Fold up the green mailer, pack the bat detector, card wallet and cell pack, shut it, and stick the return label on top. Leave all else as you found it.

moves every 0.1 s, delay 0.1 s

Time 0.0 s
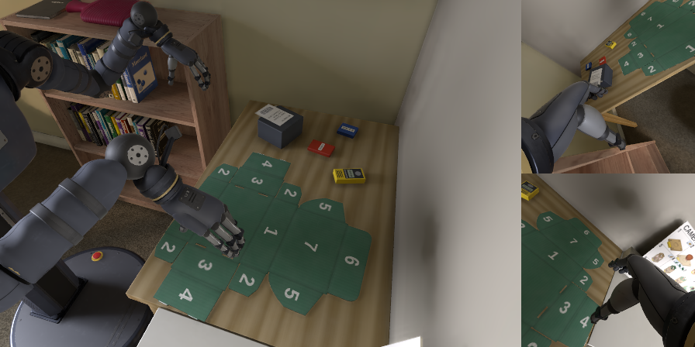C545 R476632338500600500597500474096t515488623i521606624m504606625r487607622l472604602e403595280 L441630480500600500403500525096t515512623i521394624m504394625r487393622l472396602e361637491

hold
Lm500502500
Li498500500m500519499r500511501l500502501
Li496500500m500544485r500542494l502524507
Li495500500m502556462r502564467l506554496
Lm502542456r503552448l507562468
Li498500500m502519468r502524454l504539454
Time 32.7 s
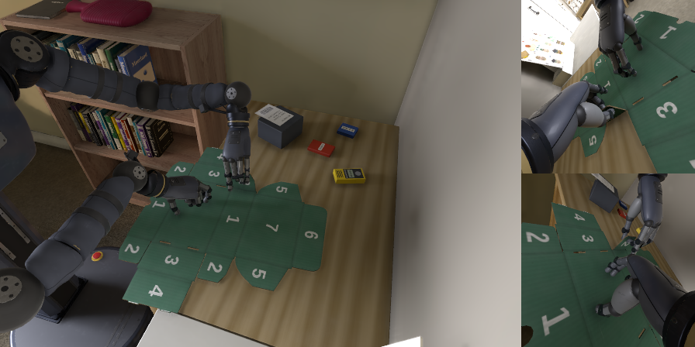C545 R450675392506600505587492549069t511504624i524589625m506588625r490540566l479539560e403620301 L483665413514599495519503598021t518451622i521393624m504438622r487419622l473410609e413633466

R499506502501511499500 L504501499500505500500
R500506502500511499500t508501501 L504501499500504500500
R500506502500512499500
R499506503501514499500 L503501499500502500500
R499506503501516499500 L503501499500504500500
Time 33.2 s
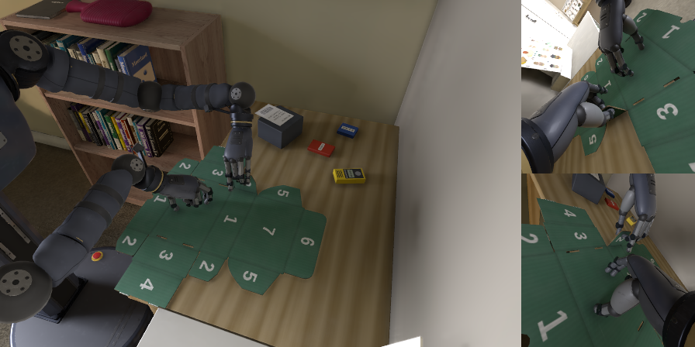C545 R451675393506600504595493529069t516504624i524589625m506588625r490540566l479539560e402624306 L484665413515599493526503596021t518451622i521393624m504438622r487419622l473410609e415632464

R499506502500514498500t505502500 L503501499500504500500
R500507501500510499500t504502500e499504510 L503502499500503500500
R500511501500506502500
R501515500499503504500
R501519500499501505500
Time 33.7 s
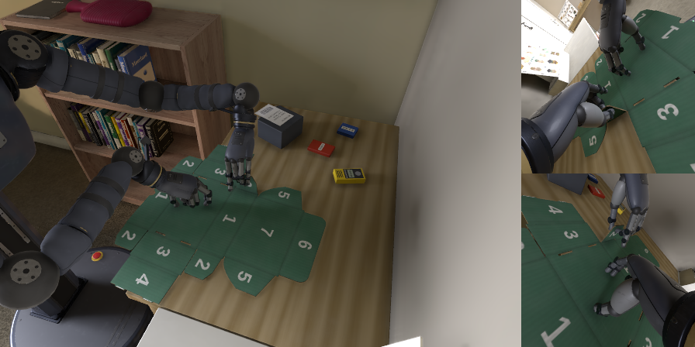C545 R450675394505600503599495510069t515505624i524589625m506588625r490540566l479539560e402626312 L485665412514599492533503594021t518451622i521393624m504438622r487419622l473410609e417631462

R501522500499500505500t505503501 L502502500
R499522500500501503500
hold
Rt504504501m501501502
Rt504505501
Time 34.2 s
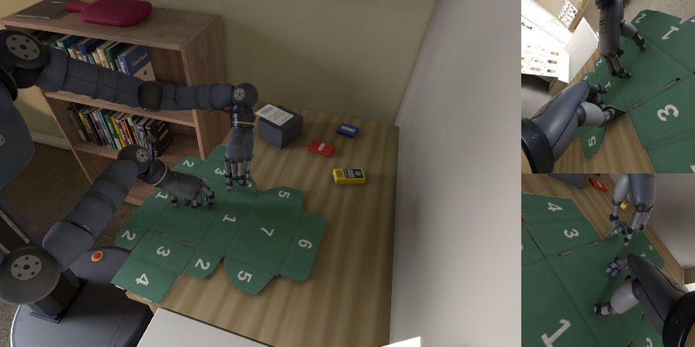C545 R451676394500600503600500509069t516504624i523588625m506587624r490540566l479539560e402626313 L484665412514599493533502595021t518451622i521393624m504438622r487419622l473410609e417631462

R498522499499500502500m501502502 L502502501
Rt503505500 L498501500
Rm502502503 L494501499500499500500
Rt503506500 L490502502501499500500
L488503506501499500500
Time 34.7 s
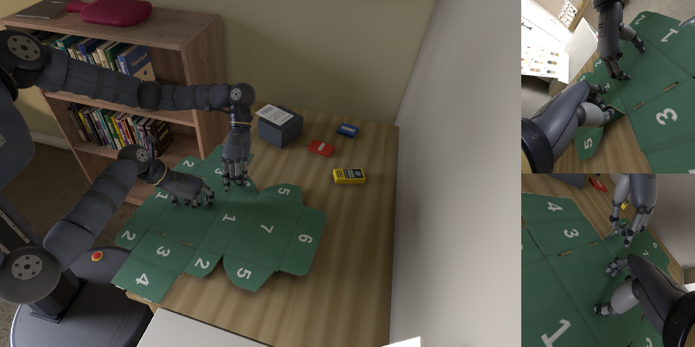C545 R451676394500600503600500509069t516504624i523588625m506587624r490540566l479539560e402626314 L482664412515599493532502595021t517452622i521393624m504438622r487419622l473410609e416632463

Rt502507501m502503503 L487505508502500500500
L485507508502500500500
Rt502508501 L485511508
Rt503510501 L487513508502500501500
Rm500505504 L492511506
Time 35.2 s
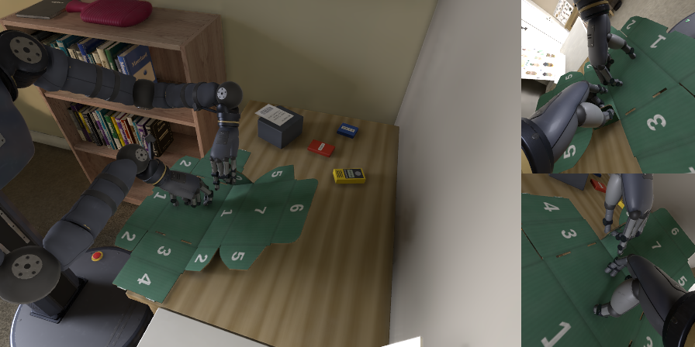C545 R450675395500600503599500510069t515503624i524587625m507586624r490540566l479539560e402626314 L474665414517598496532499595020t515451622i521393624m503439621r487419622l473410609e410634469

Rt503510501m500506504 L498509504
Rt502511501
hold
R501522496t503512501m500507504 L501508504501499502500
L495512509501497502500
Rt503512500 L489516514501496501500
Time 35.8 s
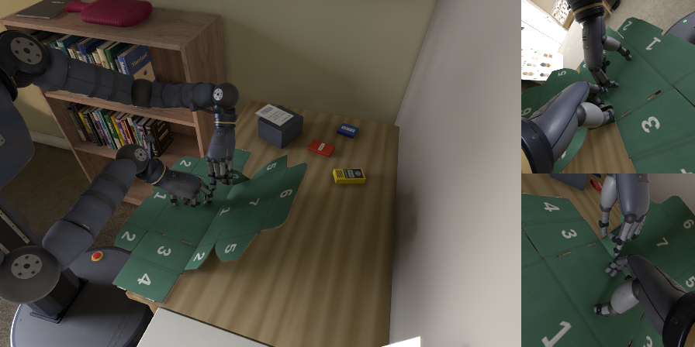C545 R450675395501600503599499510069t515503625i524588625m507587625r490540566l479539560e402626314 L472666415517599497532498595020t516451622i521393624m503440620r487419622l473410609e408635471

Rm500508503 L488520513502497501500
L492522509502499501500
Rt502511500m499508503 L496526505502500501500
Rt502509500m499508503 L499530504502499501500
Rm499508503 L501524504502499501500
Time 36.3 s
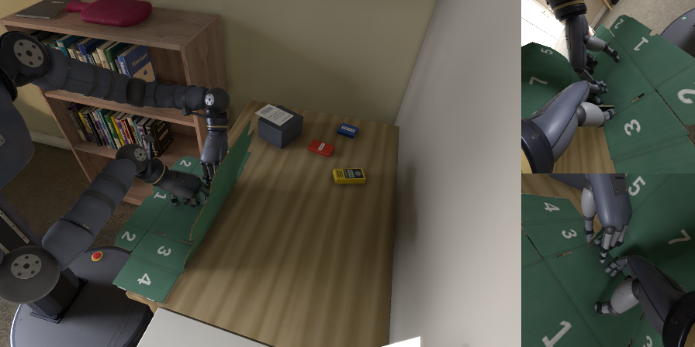C545 R450675395501600503599499510065t516507625i524588625m507587625r490540566l479539560e402626314 L467672419518598499529496596020t517452622i521393624m503440620r487419622l473410609e401636476

Rt502506500 Lt500498498
Rt502504500m500508502 Lt500502499i501498499m501508497
Rt502503500 Lt499505500i502497498
Rt502502500 Li503495498
R503521496t501507500i500497500m500501502 L503515503t500498498i504495498
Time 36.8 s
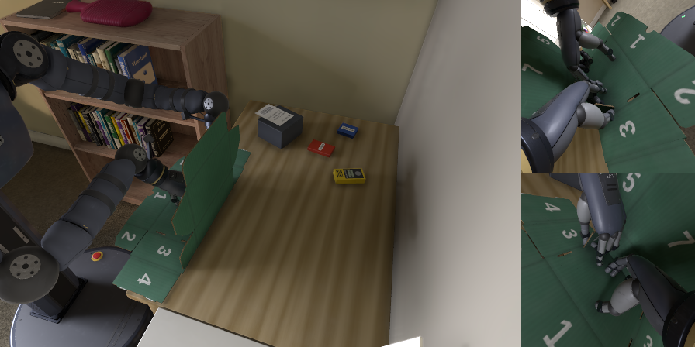C545 R450675395501600503599499510063t515510624i524588625m506588626r490540566l479539560e402626314 L466675419518598499529495596022t517454622i520392623m504441619r487419622l473410609e400637476

R501507495t500506500i500490500m500491500 L503516503t501493496m500507498
R499491495499501503500t500505500i500490500m500495500 L503518502504500501500t502487494i505495498
R494484498500500499500t499502500i500495500m499489499 L502519502506500500500
R488484501501500494500i500498500e501496493 L501521500t500493499
R481492503501499490500t500508499i499496499l500500499 L500523499507499500500t500490498m500508498
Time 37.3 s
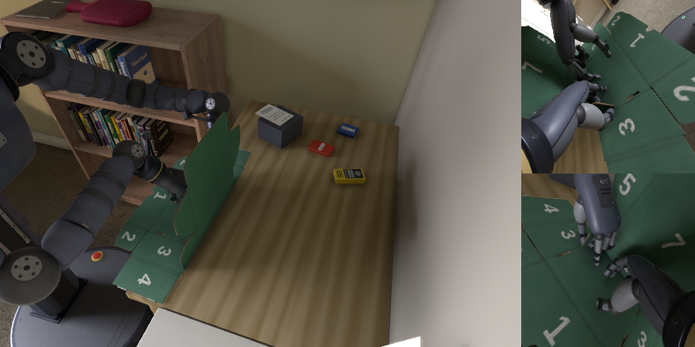C545 R448671394501600502599499510050t515515624i524579625m506582625r490540566l479539560e403625312 L467676420518598499529496596023t518451619i522388622m503439620r487419622l473410609e400637476

R476498506502498486500t500501500i500499500l501500500e491514494 L501524500t500487496
R472501508502497484500t500505500i500496500m500497500l500500499e482528497 L501525501507500500500t501489497
R471502508502497484500t500497500i500501500m500499500l500500501e476535500 Lt501490496i503500500m501509497
R472502508502497484500t500497500i500501500e472535502
R473502507502497483500m500501500e475529502
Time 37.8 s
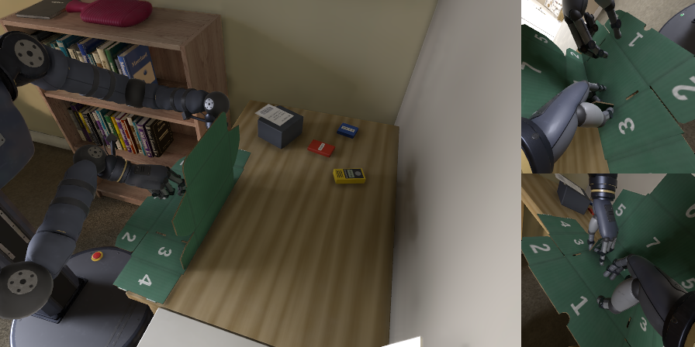C545 R434668397527596506595473513042t515519624i524576625m506576625r490540566l479539559e396634310 L467676420519598501529494596022t517449621i521386621m503437621r487419622l473410609e400637476

R472501508502497483500e479522502
R473502508502497484500e477522503
R476503507502498485500e480519504
R479505506501498486500 L500526500505499501500
R486511505501498490500
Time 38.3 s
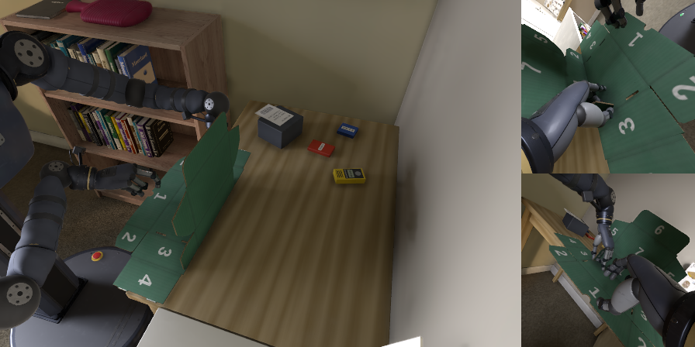C545 R418667401555583512581444516047t515516624i524578625m506577625r490540566l479539560e384647311 L467676420519598501529493596022t517449620i521386621m503437621r487419622l473410609e400637475

R494518503501499495500
R502524500
R509526498e497502497
R517519494e503497494
R524510491e506494491
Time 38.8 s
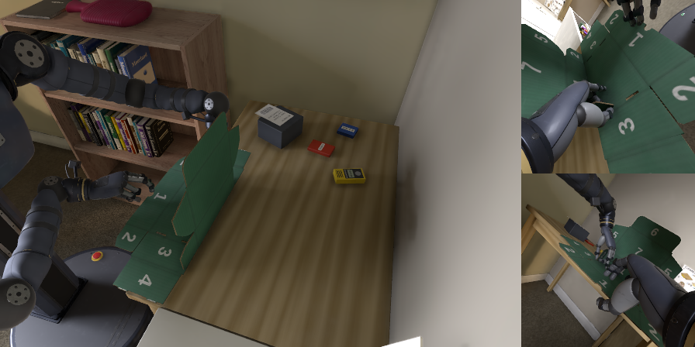C545 R415676402563576514575435516047t515516624i524578625m506577625r490540566l479539560e379651311 L467676420519598501528494596022t517449620i521386621m503437621r487419622l473410609e400637476

R519505494
R510502498
hold
hold
hold
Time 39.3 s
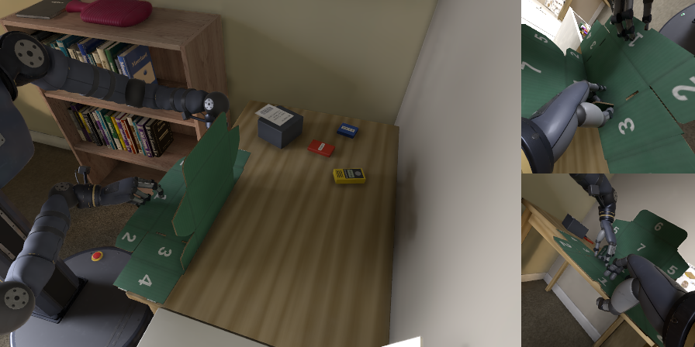C545 R421678400563577514575436517047t515516624i524578625m506577625r490540566l479539560e381649308 L467676420519598501528494596022t517449620i521386621m503437621r487419622l473410609e400637476

hold
R504503500
R506504500
hold
R505503500
hold
R504502500
hold
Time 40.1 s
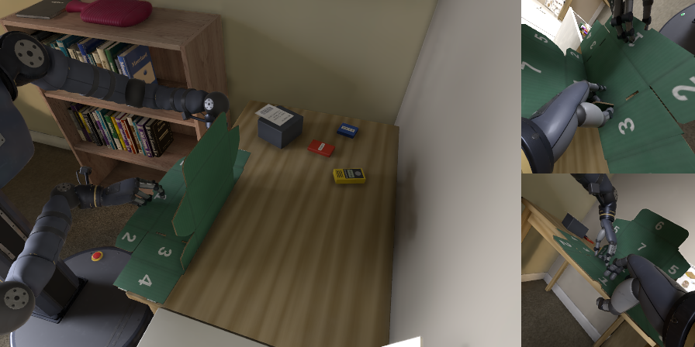C545 R421679400563577514575436516047t515516624i524578625m506577625r490540566l479539560e381649308 L467676420519598501528494596022t517449620i521386621m503437621r487419622l473410609e400637476

R504497499 L501525501
R504489498499499503500 L501524504507499500500
R508481497499499506500 L500523505508499500500
R513473497498500509500e514487497
R519470496497500511500t499502500e518483498
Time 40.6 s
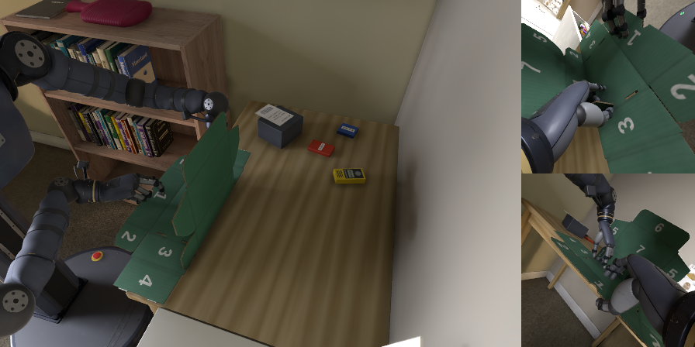C545 R422674399559579514577439518048t516514624i524578625m506577625r490540566l479539560e383648307 L467676420519598502528493596022t517448620i521385620m503436621r487419622l473410609e400637476

R524471495497500512500t499505500e518483497 Lt501494498i503501501
R528476493498500511500t499507500e516483496
R530483492499500509500t499508500e514484494 Lm501508498
R526489492499500506500t499509500
R516495496t499511500
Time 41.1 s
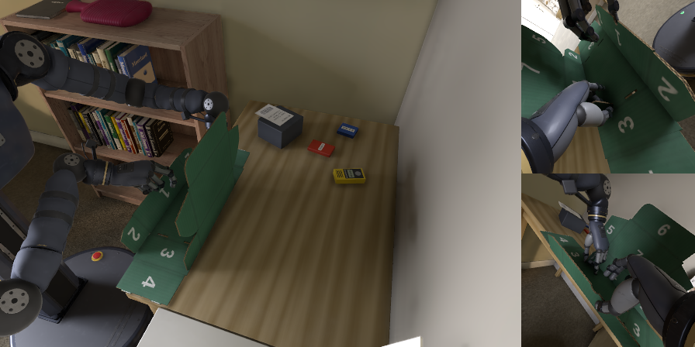C545 R432661396544589511587455520053t515510624i524578625m506577625r490540566l479539560e391639305 L467676420519598502528492596022t517447620i519384619m503435621r487419622l473410609e400637476

Rt499512499
Rt499512499
Rt500512499
Rt500512499
hold
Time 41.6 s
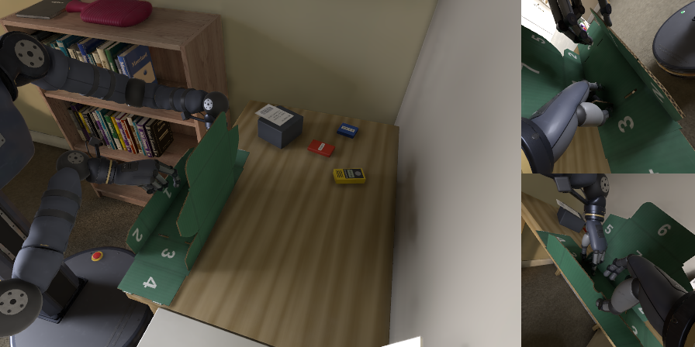C545 R435659395542590510588457520048t515514625i524578625m506577625r490540566l479539560e392638304 L467676420519598503527492596022t517446620i519383619m503434621r487419622l473410609e400637476

hold
Rt500510499
R507502499
R516501494500498502500
R526502490499497504500
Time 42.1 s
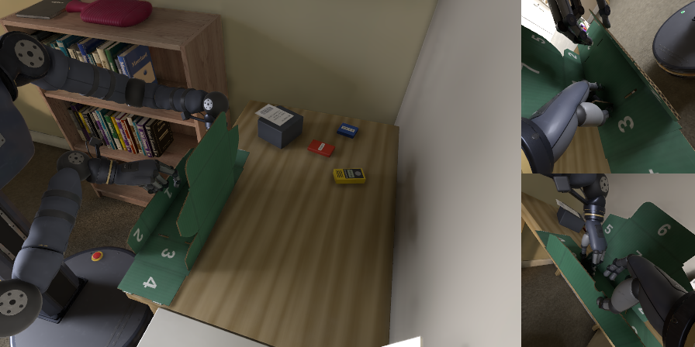C545 R435659395542590510588457520045t515517625i524578625m506577625r490540566l479539560e392637304 L467676420520598503527492596022t517446620i519383619m503434621r487419622l473410609e400637476

R530505489499498504500t500507498
R529508491499499504500e506490492
R526511493499499504500
R522512494499500503500t499505499
R515510496499500502500
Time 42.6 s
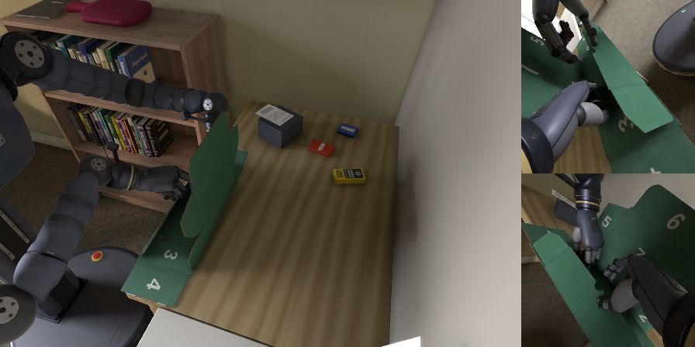C545 R447661391535593510590464524044t516519624i524578625m506577625r490540566l479539560e395633300 L467676420520598503527491596022t517446620i518383619m503434621r487419622l473410609e400637476

R506505499t498503500
R491498503500501498500t497503500
R478492508501501495500t497502500
R470495511501500494500t497500500e493510504
R467502512501500494500t498498500e492511506
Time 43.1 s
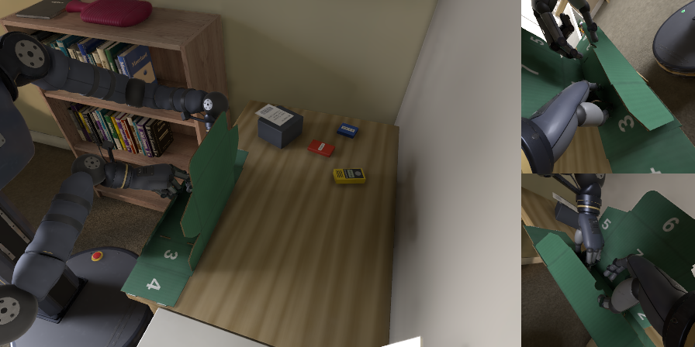C545 R442659392538592511589461524041t515521624i524578625m506577625r490540566l479539560e394634300 L467676420520598503527491596022t517446620i518383619m503434621r487419622l473410609e400637476

R471509511501500494500t499497500e490514506
R477512509501500495500t500496501e490514506
R488510506501500497500t501496501
hold
Rt501499500
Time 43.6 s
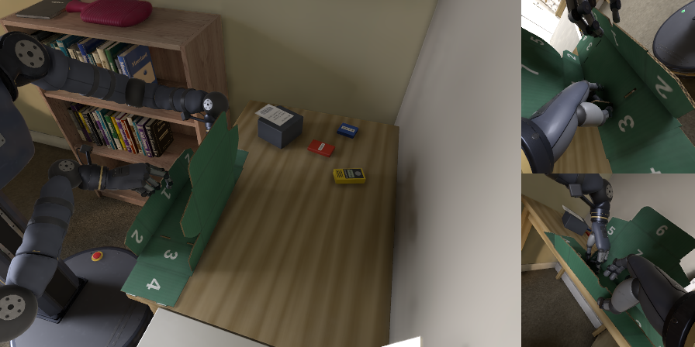C545 R430662396546588513585452522046t514517624i524578625m506577625r490540566l479539560e390640303 L467676420520598503527491596022t517446620i518383619m503434621r487419622l473410609e400637476

hold
hold
Re491509501
Re481519502
Re476522504
Re475522506
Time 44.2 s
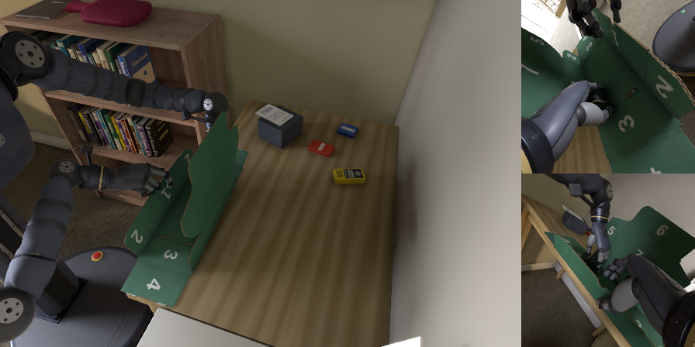C545 R430663395546588513585452523046t514516624i524578625m506577625r490540566l479539560e386644303 L467676420520598503527491596022t517446620i518383619m503434621r487419622l473410609e400637476

Re480517505
hold
hold
R498503484503503506500
R492505467507506512500
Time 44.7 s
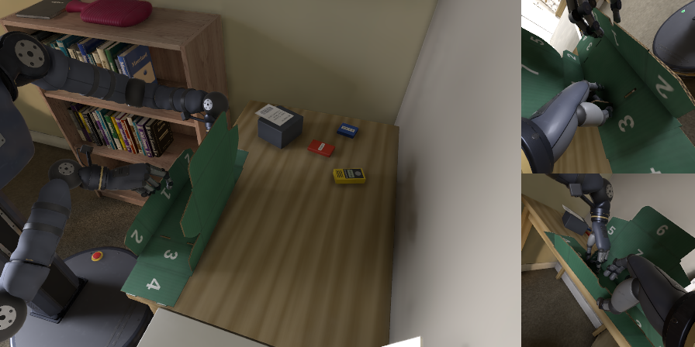C545 R430663395546588513585452523046t514516624i524578625m506577625r490540566l479539560e378651305 L467676420520598503527491596022t517446620i518383619m503434621r487419622l473410609e400637476

R490506459508507514500
R490506460508506514500e481500468
R491506461508507515500e482497467
R491507462508507515500e480496468
R494509464507506513500e480495470
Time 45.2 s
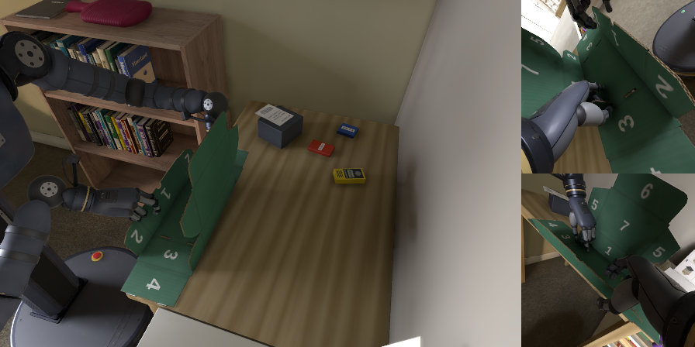C545 R424665378528594520595470509046t514516624i524578625m506577625r490540566l479539560e368652289 L467676420520598503527491596022t517446619i518383619m503434621r487419622l473410609e400637476

R498511468505505510500
R506519472503503507500
R514525477
R521519481
R525508486
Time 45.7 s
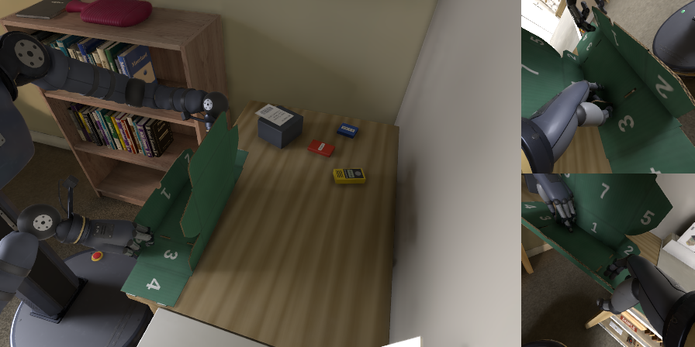C545 R422671360513595528599488498046t514516624i524578625m506577625r490540566l479539560e359649275 L467676420520598503527491596022t517446619i518383619m503434621r487419622l473410609e400637476

R525499491499499501500
R524494496498496503500t501500500e521488497
R527490503496493505500e532484502
R530486509493490506500t501500500
R530486517491489507500
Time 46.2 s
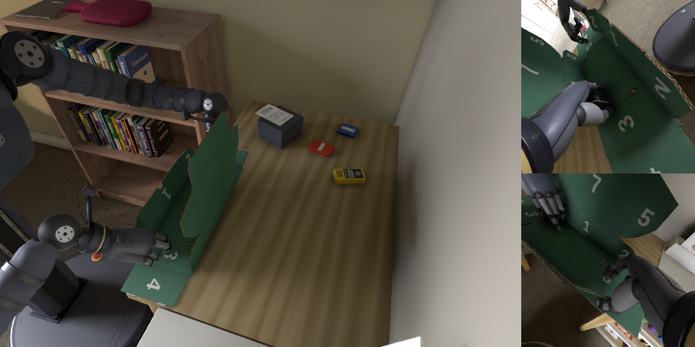C545 R434672355508597525600491504047t515516624i524578625m506577625r490540566l479539560e367643273 L467676420520598503527491596022t517446620i518383619m503434621r487419622l473410609e400637476

R528489524490489506500
R522494529490490505500
R516498531490490503500t501502500
R511502532490491502500
R505506533491493501500
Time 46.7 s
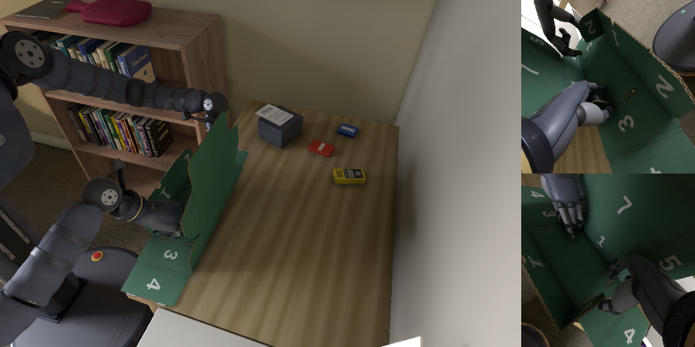C545 R445667365496599509597502522048t515515624i524578625m506577625r490540566l479539560e388635287 L467676420520598503527491596022t517446619i518383619m503434621r487419622l473410609e400637476

R499508532495495500500t501502500e513497526
R494510529t501502500e506502520
R489513525500499500500
R486515520
R492510512
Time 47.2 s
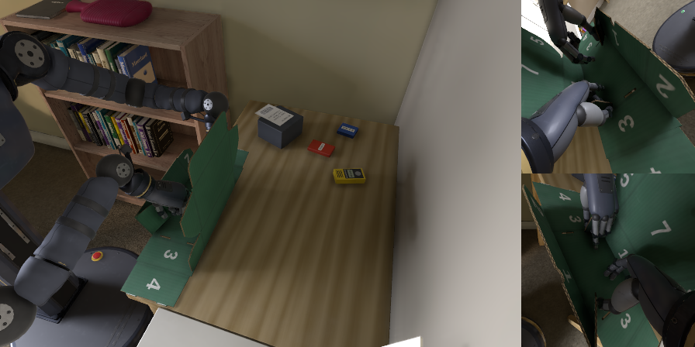C545 R443669381495600499595505532046t515516624i524578625m506577625r490540566l479539560e394635300 L467676420520598503527491596022t517446619i518383619m503434621r487419622l473410609e400637476

R500504503
R508498491t504499500
R515494481500501500500t504498500
R518491477500502500500
R516488476501502501500
